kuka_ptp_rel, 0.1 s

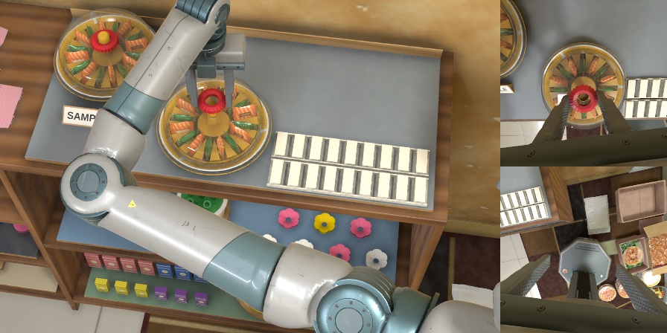R joints 114 5 -67 110 -59 103 -66, 356 64 1145, 0 0 -100, 0 -100 0, 128. L joints -51 84 68 101 90 -107 33, 397 669 952, 0 0 -100, 45 -89 0, 53. Torso joints 609. Base. Camera -352 167 2213, 44 25 -86, 47 -88 -1

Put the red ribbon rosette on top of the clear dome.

L: PTP_REL {A1 -0.19, A2 -0.17, A3 -0.49, A4 0.16, A5 -0.18, A6 0.66, A7 0.01}
L: GRIP(51.6)
